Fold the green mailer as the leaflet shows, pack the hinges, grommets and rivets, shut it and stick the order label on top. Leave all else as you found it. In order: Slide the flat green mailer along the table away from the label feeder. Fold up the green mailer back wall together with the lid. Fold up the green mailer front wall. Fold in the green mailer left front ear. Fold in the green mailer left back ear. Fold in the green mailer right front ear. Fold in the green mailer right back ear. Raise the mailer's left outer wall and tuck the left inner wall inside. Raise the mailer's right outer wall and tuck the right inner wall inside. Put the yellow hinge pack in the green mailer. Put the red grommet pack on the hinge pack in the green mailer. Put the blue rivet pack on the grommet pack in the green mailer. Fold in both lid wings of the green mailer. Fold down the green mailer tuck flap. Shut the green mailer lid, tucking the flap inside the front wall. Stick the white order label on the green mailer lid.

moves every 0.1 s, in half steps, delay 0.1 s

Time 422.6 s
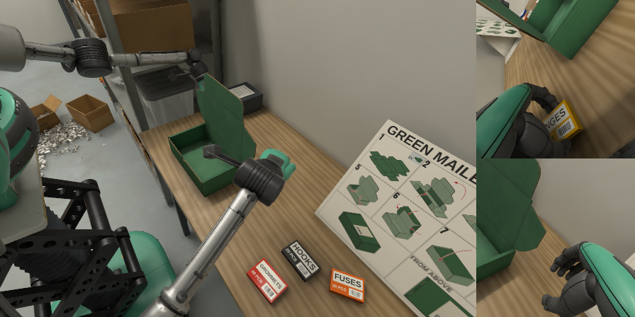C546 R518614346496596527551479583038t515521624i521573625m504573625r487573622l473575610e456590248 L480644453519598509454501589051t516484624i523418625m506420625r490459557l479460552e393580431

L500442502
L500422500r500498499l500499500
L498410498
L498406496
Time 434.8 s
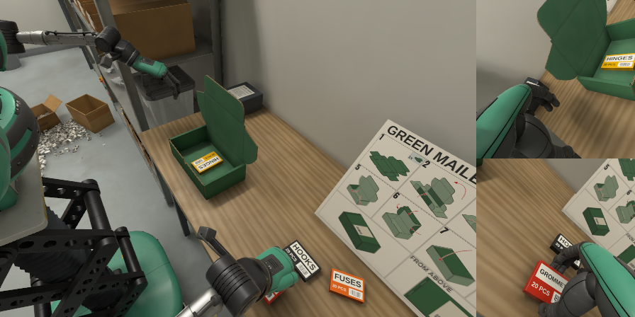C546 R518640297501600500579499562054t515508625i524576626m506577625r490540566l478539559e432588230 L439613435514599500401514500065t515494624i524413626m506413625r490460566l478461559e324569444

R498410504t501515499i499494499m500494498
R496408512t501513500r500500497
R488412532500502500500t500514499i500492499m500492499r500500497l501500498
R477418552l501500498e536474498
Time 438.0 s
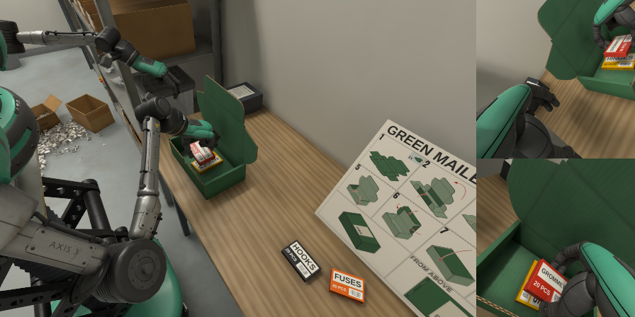C546 R475630386504600502582496557050t515511624i524575625m507575625r490542556l478542551e455606288 L439613435514599500401514500065t515494624i524413626m506413625r490460566l478461559e324569444

R502534502500500504500
R502526500
R502524500500500502500
R500516498
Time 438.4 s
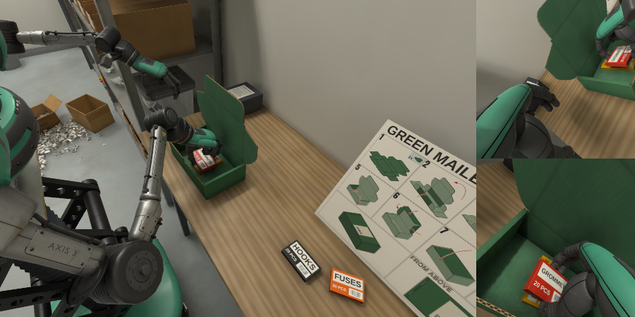C546 R476638386501600501582499557050t515511624i524575625m507575625r490542556l478542551e454608287 L439613435514599500401514500065t515494624i524413626m506413625r490460566l478461559e324569444

hold
R500502498
hold
Rt501512499i499495499m499494498r500501500
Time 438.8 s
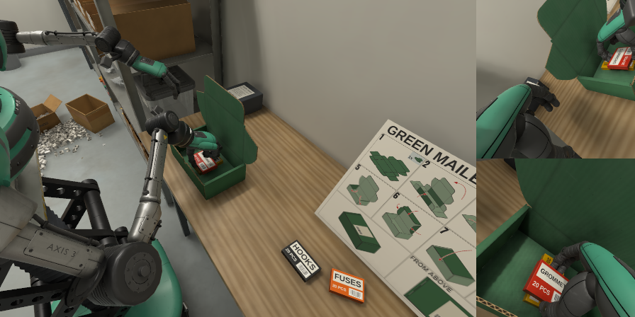C546 R476640386501600500582499557050t515511624i524575625m507575625r490542556l478542551e453608287 L439613435514599500401514500065t515494624i524413626m506413625r490460566l478461559e324569444

R500500500t501505500i499498500m500497500
Rt500499500i500501500m500501500r500499500
Rt500499500r500499500
Rt500499500i500502500m500502500
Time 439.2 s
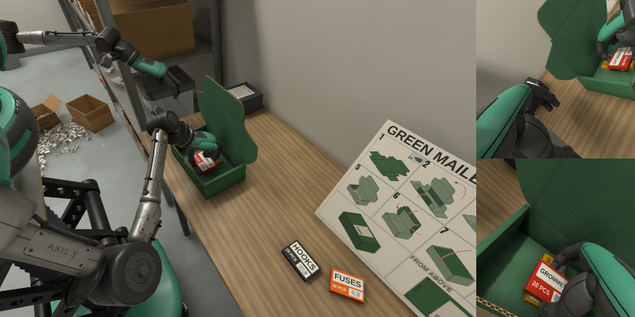C546 R476640386500600500582499557052t515510625i524576625m506576625r490543556l478542551e453608287 L439613435514599500401514500065t515494624i524413626m506413625r490460566l478461559e324569444

Rt500498500i500502500m500502500
Rt500496500i500505500m500505500
Rt500495500i500508500m500509500r500498503l500499501
Rt500498500i500507500r500499506l501498505
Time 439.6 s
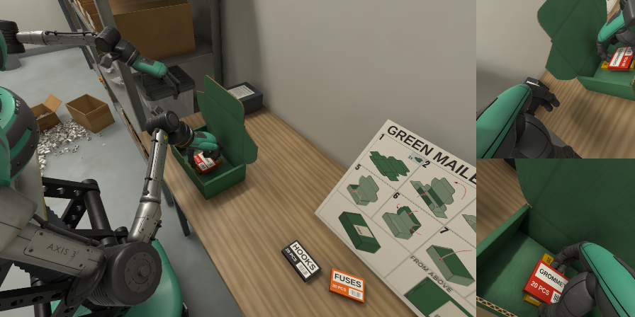C546 R476640386500600500582500557057t515507625i524579625m507579625r490542556l478542551e453608287 L439613435514599500401514500065t515494624i524413626m506413625r490460566l478461559e324569444

Rt500501500r500499505l501497505
Ri500502500l501498505
Rt500502500r500500502l500499504
R500498500r500500502l500500503
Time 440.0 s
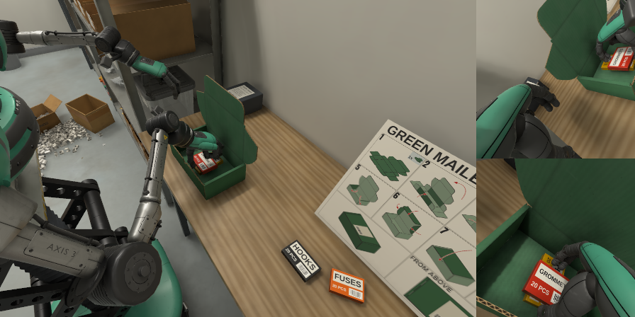C546 R476640386500600500582500557066t515506625i524586625m507587625r490540562l479539557e453608287 L439613435514599500401514500065t515494624i524413626m506413625r490460566l478461559e324569444

Rr500500502
Rr500500502l500500501
Rr500500502
Rr500500502
hold
L500496504500498500500
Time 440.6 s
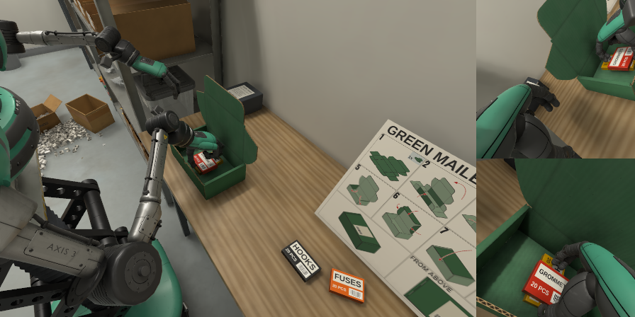C546 R476640386500600500582500557065t515506625i524587625m507587625r490540566l478539559e453608287 L439613435514599500401514500065t515494624i524413626m506413625r490460566l478461559e324569444

L504486514502496504500
L508472530502492508500
L512456542502488510500
L511440548500486514500
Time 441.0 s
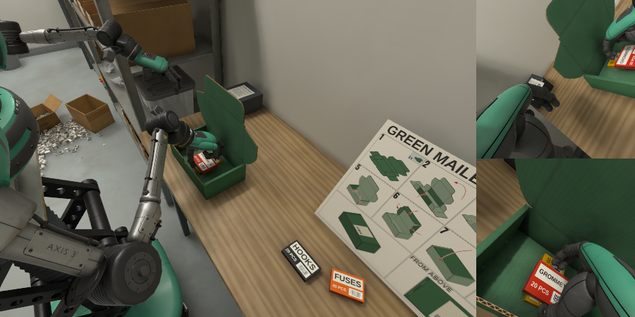C546 R476640386500600500582499557065t515506625i524587625m507587625r490540566l478539559e453608287 L440609439510599501401510496065t515494624i524413626m506413625r490460566l478461559e326570444

L510426544498486516500
L506418538498488516500
L500418528498492516500e558502513
L496424518496494514500e554500511
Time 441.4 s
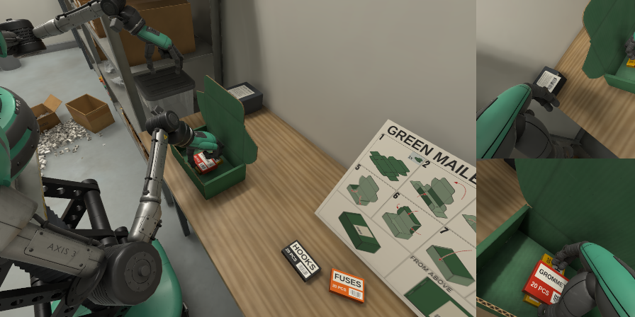C546 R476640386500600500582500557065t515506625i524587625m507587625r490540566l478539559e453608287 L441593448499600501401499487065t515494624i524413626m506413625r490460566l478461559e336572447

L494440510496496512500e544496508
L496462506498498508500
L498482502
hold
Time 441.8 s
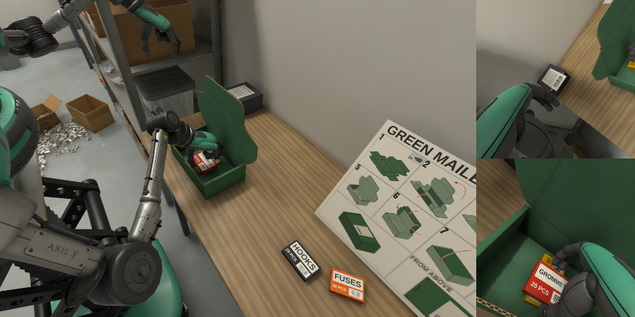C546 R476640386500600500582500557065t515506625i524587625m507587625r490540566l478539559e453608287 L440582450492600498402492485065t515494624i524413626m506413625r490460566l478461559e345571449

hold
R496468496502500498500 L500498500
R494436494504500494500
R496420488504500492500
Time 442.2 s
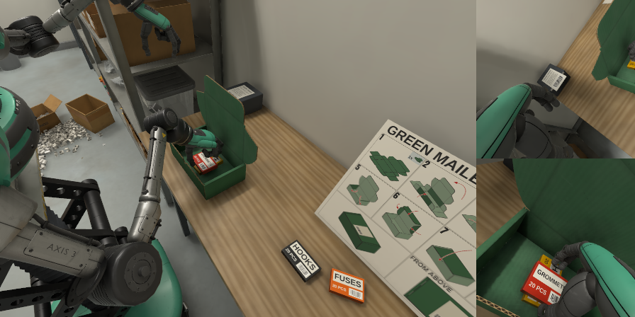C546 R475636386501600501582498557065t515506625i524587625m507587625r490540566l478539559e453608287 L440582450492600498402491485065t515494624i524413626m506413625r490460566l478461559e345571449

R502422478504500492500e520486490
R523444452e522482460
R543470426e519480428
R553486411e513474408
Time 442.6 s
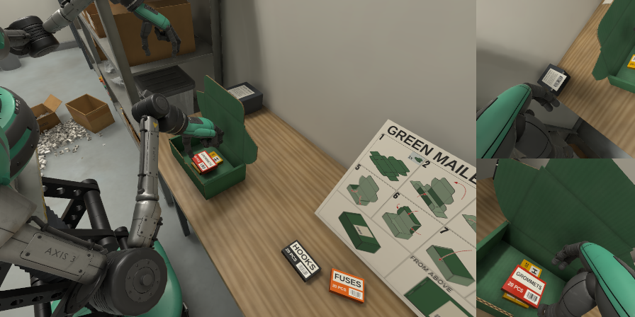C546 R478622379506600504582493557065t515506625i524587625m507587625r490540566l478539559e457605283 L440582450492600498402492485065t515494624i524413626m506413625r490460566l478461559e345571449

R557488409
R559488411498496500500
R563488415498492498500
R569488419496486498500
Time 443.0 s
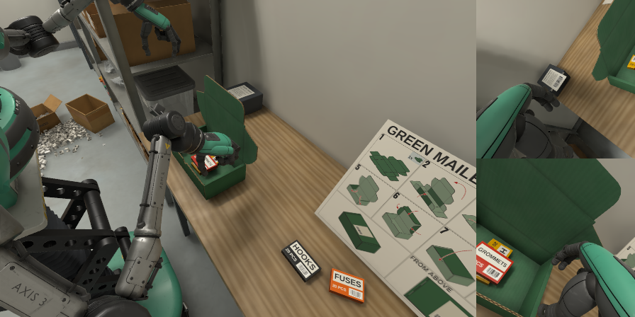C546 R492619357506600504580493559065t515506625i524587625m507587625r490540566l478539559e459595258 L440582450492600498402492485065t515494624i524413626m506413625r490460566l478461559e345571449

R573490423494482496500 L500500500
R575490425494478496500
R575490427492476496500
R575488431492476496500
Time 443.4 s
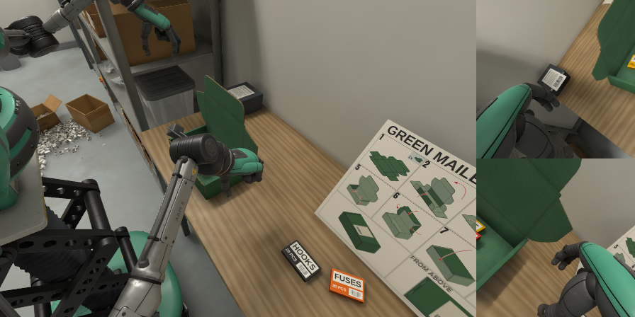C546 R508617341509600500570494571065t515506625i524587625m507587625r490540566l478539559e460580242 L440582450492600498402492485065t515494624i524413626m506413625r490460566l478461559e345571449

R569488437494478496500
R559490447496480496500
R544494458496484498500
R524496476
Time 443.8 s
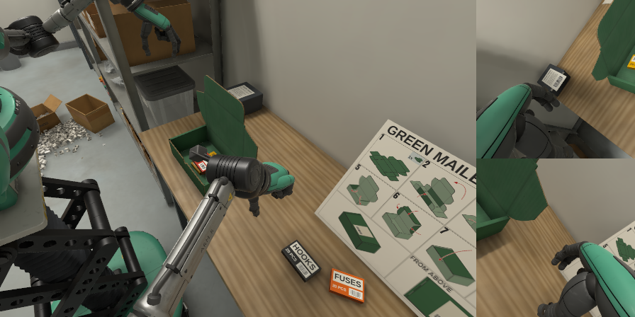C546 R520615330512599498560494580065t515506625i524587625m507587625r490540566l478539559e460570236 L440582450492600498402492485065t515494624i524413626m506413625r490460566l478461559e345571449

R508498490
hold
hold
B500499499
B502491492
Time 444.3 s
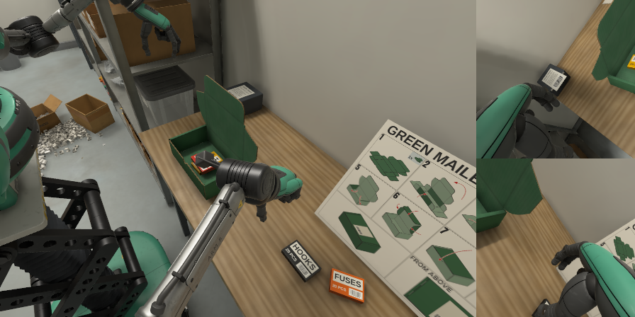C546 R522614328512599498558495581065t515506625i524587625m507587625r490540566l478539559e460567235 L440582450492600498402492485065t515494624i524413626m506413625r490460566l478461559e345571449

B505477480
B506464469
B507460466
L508496488502500502500 B506467472
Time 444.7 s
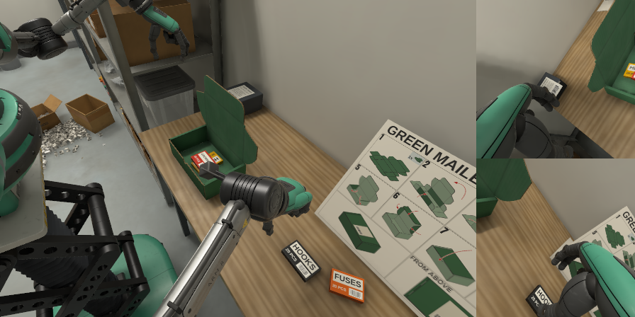C546 R526614315512599496562495578065t515506625i524587625m507587625r490540566l478539559e461567225 L451582442492600498401492490065t515494624i524413626m506413625r490460566l478461559e357571444

B503483485
R490492512
hold
R492494510498500498500
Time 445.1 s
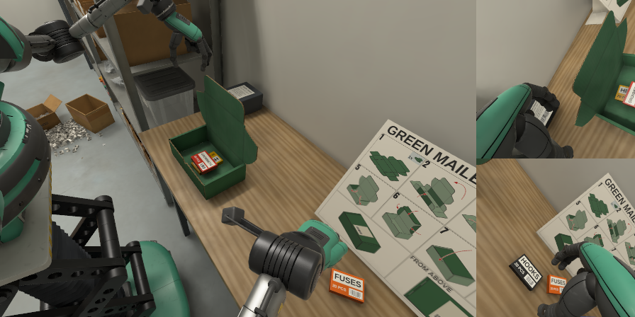C546 R533615298511599497566495575065t515506625i524587625m507587625r490540566l478539559e461567214 L465582428491600500401491495065t515494624i524413626m506413625r490460566l479461559e370571438

hold
R508506490
hold
hold
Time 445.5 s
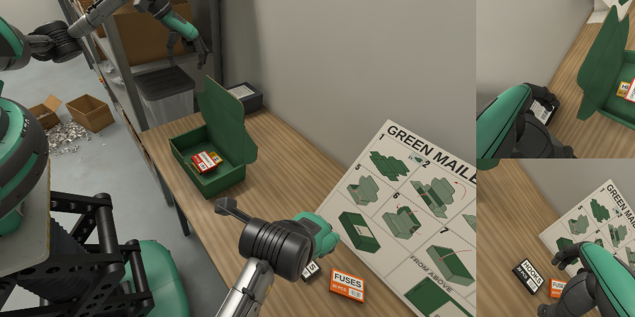C546 R532615300512599497566495575065t515506625i524587625m507587625r490540566l478539559e461568214 L463582430491600500401491495065t515494624i524413626m506413625r490460566l479461559e369571439

hold
hold
hold
hold
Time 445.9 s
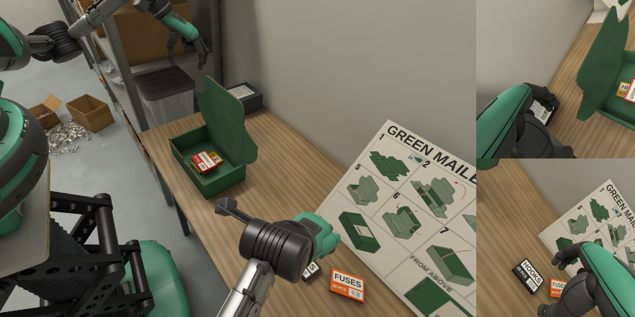C546 R532614300512599496566495575065t515506625i524587625m507587625r490540566l478539559e461568214 L463582430491600499400491495065t515494624i524413626m506413625r490460566l479461559e369571439

R510498494
R526494486498500496500
R546490474494502494500
R566486461492502492500e508516512
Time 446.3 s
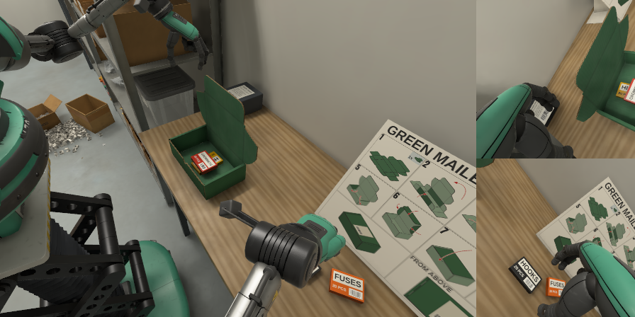C546 R535614298513599496566495575065t515506625i524587625m507587625r490540566l478539559e461568215 L463582430491600500401491495065t515494624i524413626m506413625r490460566l479461559e369571439

R581484447490502490500e510520516
R591484435488502490500e514520520
R595482427488502492500e520518526
R593484421488500494500e524518530
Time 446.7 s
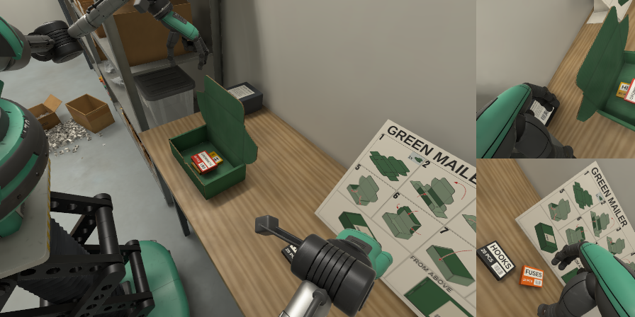C546 R551611287519598489567496574065t515506625i524587625m507587625r490540566l478539559e464571218 L463582430491600500401491495065t515494624i524413626m506413625r490460566l479461559e369571439

R587488419488498496500e526518534
R579496423490494498500e528516538
R569502429492492502500e532510542
R557508439496488504500e532506544
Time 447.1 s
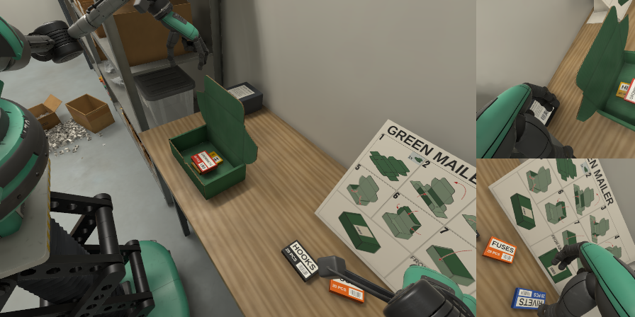C546 R569609270521596482566500575065t515506625i524587625m507587625r490540566l478539559e469575225 L463582430491600500401491495065t515494624i524413626m506413625r490460566l479461559e369571439

R545514452498484504500e532504544
R532518466500482504500e530498542
R522522480500480504500e530494542
R516522492502478504500e528490542
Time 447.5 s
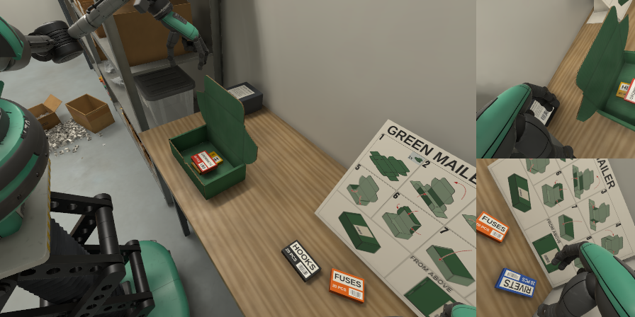C546 R579612259519597483557503582065t515506625i524587625m507587625r490540566l478539559e477576235 L463582430491600500401491495065t515494624i524413626m506413625r490460566l479461559e369571439

R510522502504478504500e526490538
R506518508506480502500
R502514512506484502500
R500508512504488500500
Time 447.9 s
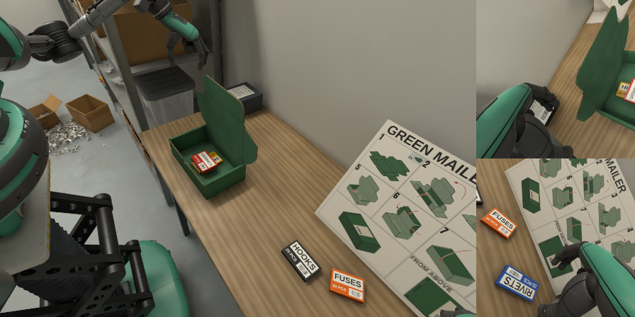C546 R582616260519598489543502590065t515506625i524587625m507587625r490540566l478539559e482574243 L463582430491600500401491495065t515494624i524413626m506413625r490460566l479461559e369571439

R498506508502492500500
R500502502
R500500500500498500500
hold
